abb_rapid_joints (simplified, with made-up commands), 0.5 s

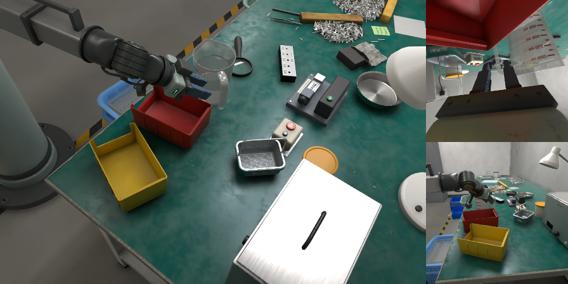R joints 74 92 121 126 42 -61 -55, 403 -791 131, 70 -33 -63, 47 88 6, 30. Camera -47 -1211 777, 44 36 -82, 70 -71 6
MoveAbsJ [74.4,92.3,121.0,126.2,41.8,-61.2,-55.0], v10, fine, tool0;
g_MoveTo 29.7;

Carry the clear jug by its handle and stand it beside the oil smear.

MoveAbsJ [78.2,97.9,104.4,109.5,41.6,-67.9,-53.9], v200, fine, tool0;
g_MoveTo 79.7;
